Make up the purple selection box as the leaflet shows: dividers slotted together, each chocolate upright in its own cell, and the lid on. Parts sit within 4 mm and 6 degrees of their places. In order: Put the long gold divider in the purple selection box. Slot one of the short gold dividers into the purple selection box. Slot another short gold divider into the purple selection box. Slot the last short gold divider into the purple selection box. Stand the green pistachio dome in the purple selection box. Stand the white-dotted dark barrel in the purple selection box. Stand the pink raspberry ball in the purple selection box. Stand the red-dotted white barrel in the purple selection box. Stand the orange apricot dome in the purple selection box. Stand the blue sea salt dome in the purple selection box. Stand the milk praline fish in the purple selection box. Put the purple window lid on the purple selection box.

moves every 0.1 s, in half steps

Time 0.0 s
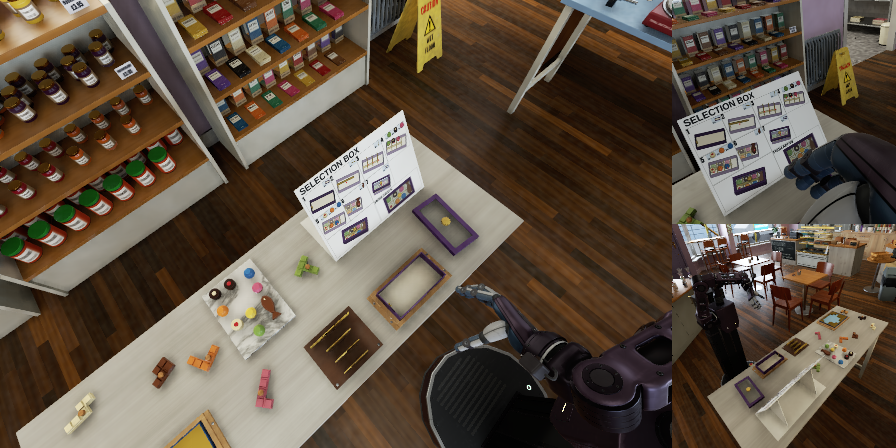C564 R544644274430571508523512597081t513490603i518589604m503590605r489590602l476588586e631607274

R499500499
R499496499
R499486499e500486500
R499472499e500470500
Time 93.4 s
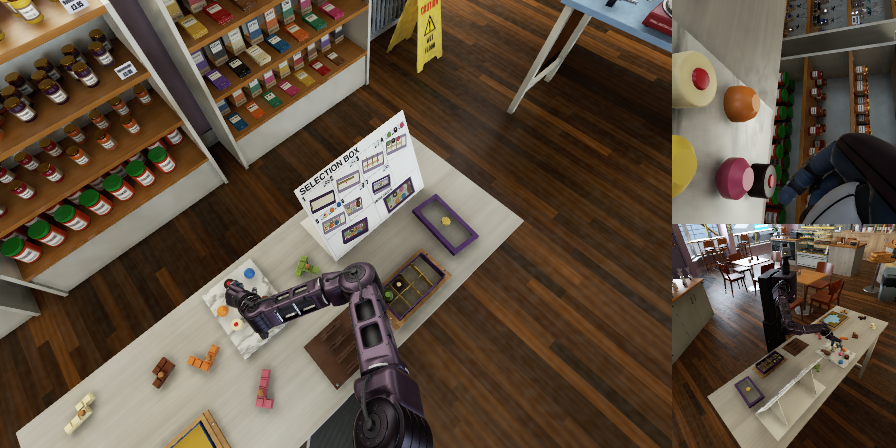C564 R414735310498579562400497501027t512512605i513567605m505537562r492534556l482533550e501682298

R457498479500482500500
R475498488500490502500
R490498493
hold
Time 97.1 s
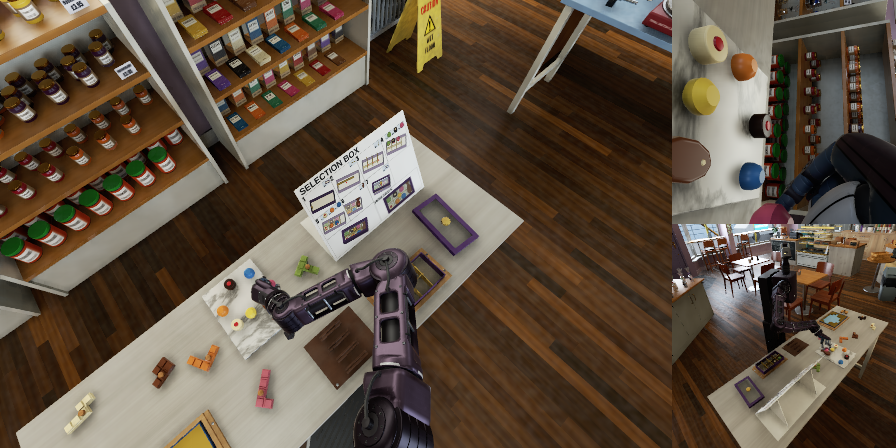C564 R440727311504579561401496512015t512520604i512558605m506537554r492533549l482534543e522672302

R623496513500516498500
R625498513500512498500
R625500513500510500500
R625502511r500501499
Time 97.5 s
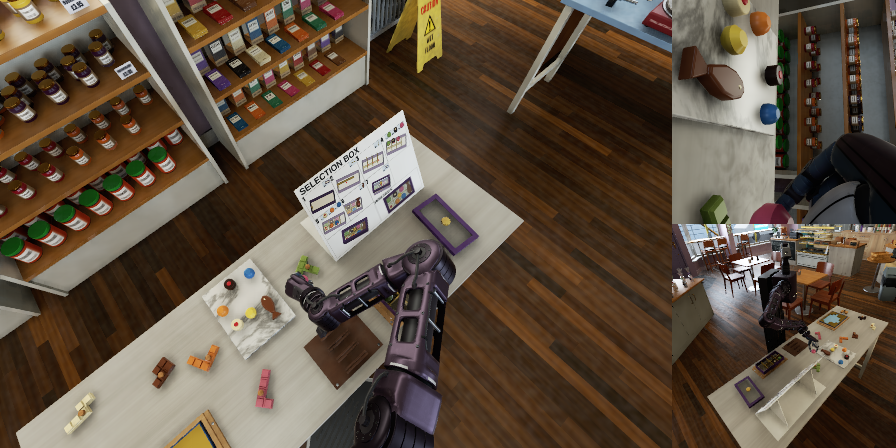C564 R464727314510579561402496521016t512520604i512558605m506538553r492534548l482535543e538659302

R624504511500504500500
R624506511500502498500
R623508513
R623510513
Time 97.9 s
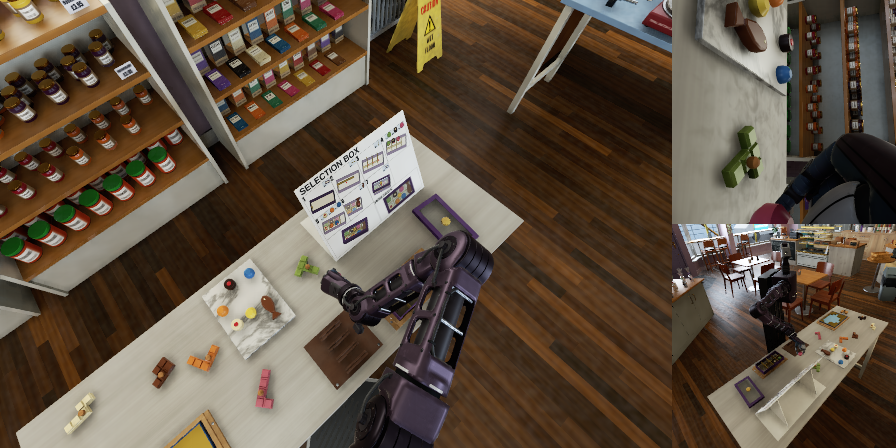C564 R485727316511579561403496522016t512520604i512558605m506538553r492535547l482535543e548642298

R623512513500496500500
R624512511500494500500e519452481
R624514511500492500500e517468483
R623516513500490498500
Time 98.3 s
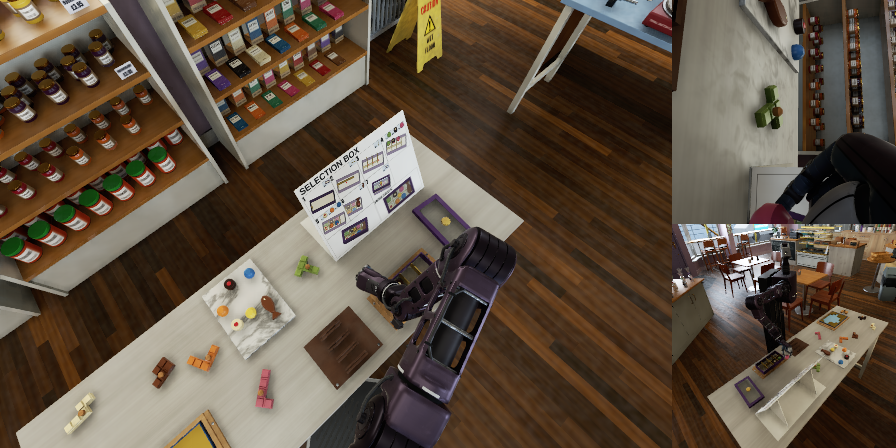C564 R512730319509579561402496519016t512520604i512558605m506538553r492535547l482535543e552632295

R621518513500488498500
R612518510498488500500
R600516507498488500500
R576512506500490500500
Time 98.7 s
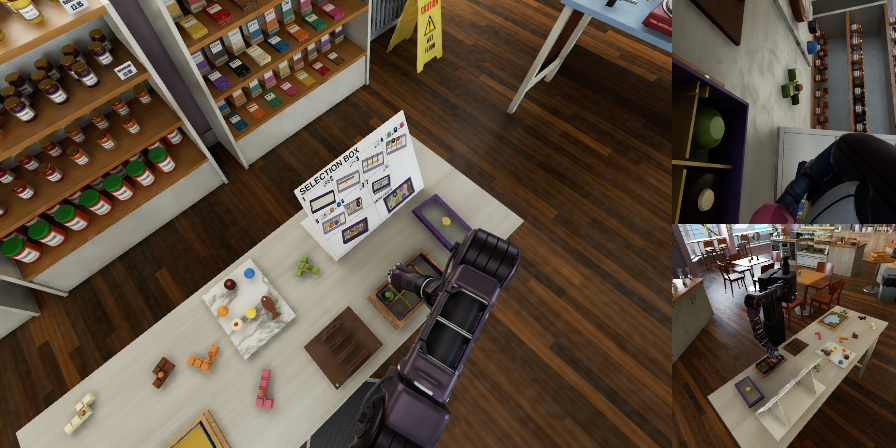C564 R534734321504579561401496511016t512520604i512558605m506538553r492535547l482535543e553632294

R556508504500492498500
R528506502
R510502501500498500500
hold
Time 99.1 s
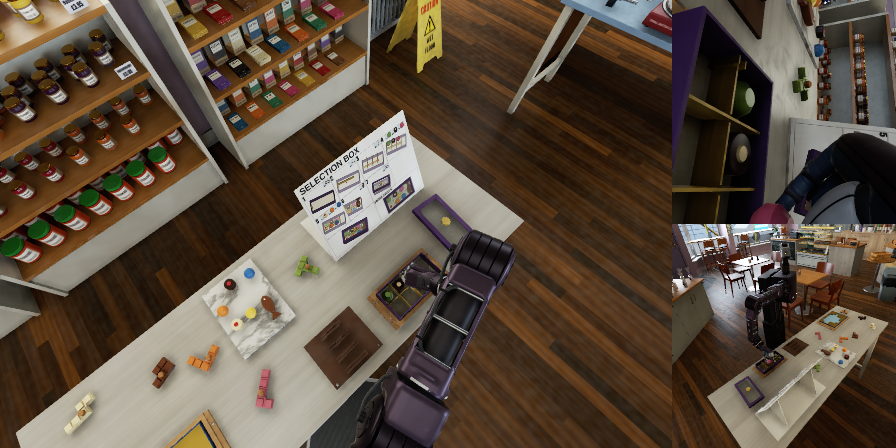C564 R542735321502579561400496507016t512520604i512558605m506538553r492535547l482535543e552634295

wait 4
R496498500
hold
hold
R496500500
hold
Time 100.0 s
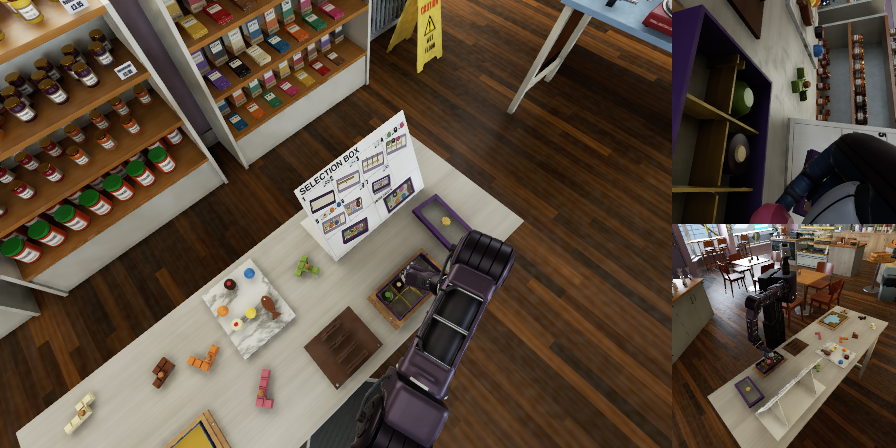C564 R542735322501579561400496507016t512520604i512558605m506538553r492535547l482535543e552634295

hold
R498508502
R496516504
R496520504
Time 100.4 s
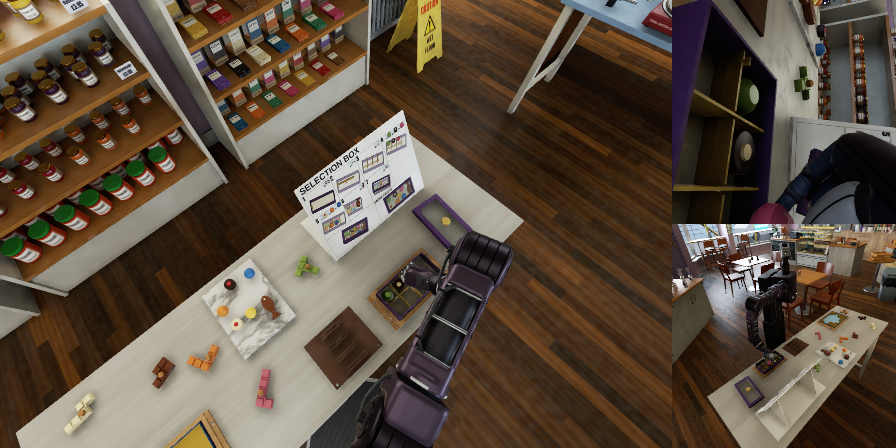C564 R541737322501579561400496507016t512520604i512558605m506538553r492535547l482535543e552636295

R496520500
R498518498
R498518498
hold
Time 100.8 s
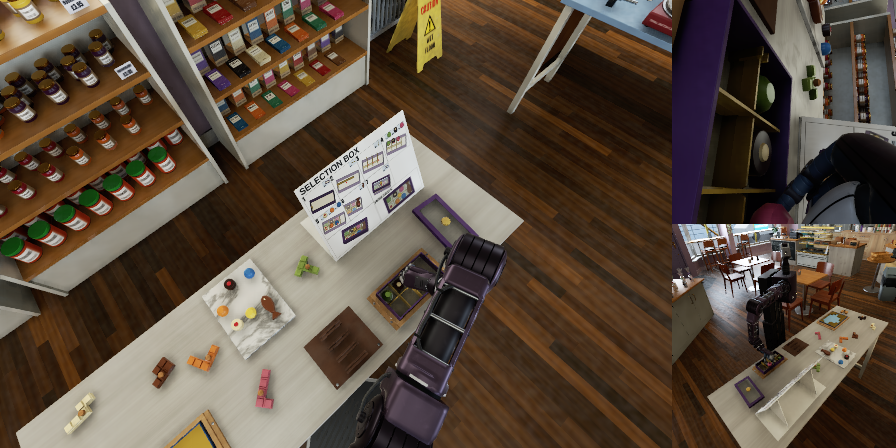C564 R541741323501579561400496507016t512520604i512558605m506538553r492535547l482535543e552640296

R498504500
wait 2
Rt501506499i501495499
Rt499500500i500499500
Rt500498500i500502500
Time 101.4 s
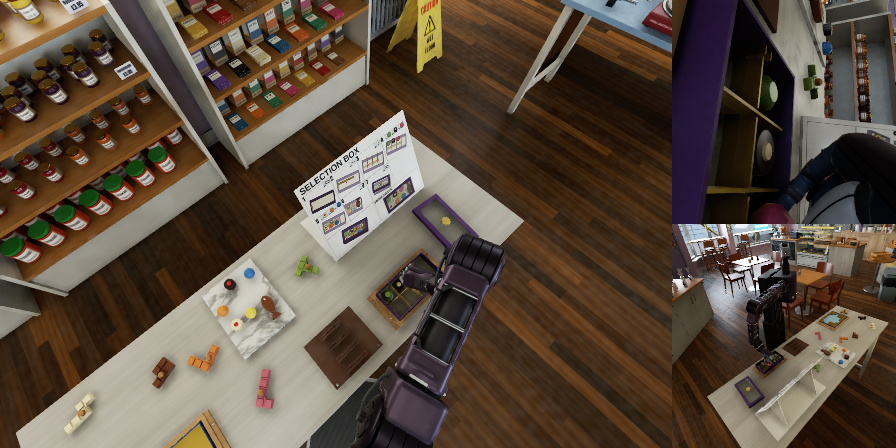C564 R541741323501579561400496507018t512518605i513559605m506538553r492535547l482535543e552640296

Rt500496500i500504500
hold
hold
hold
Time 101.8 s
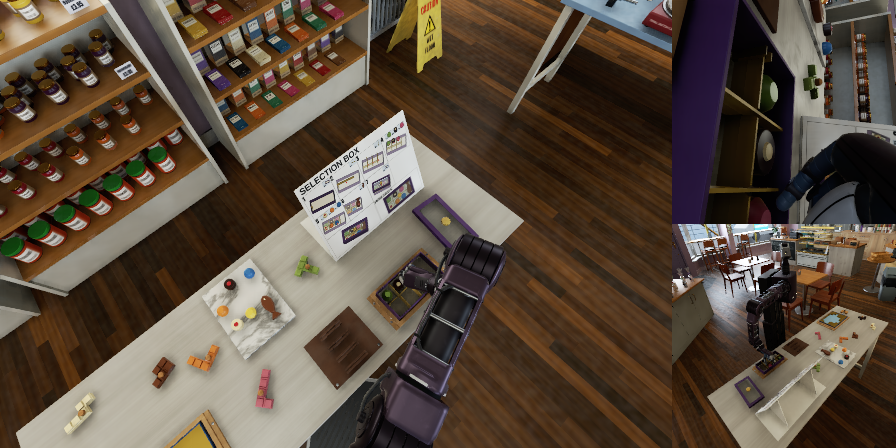C564 R541741323501579561400496507022t512515604i513562605m506538553r492535547l482535543e552640296

hold
R498490498i499502500
R498472498
R488452499i500502500
R474434498m500499503r500500501l500499501
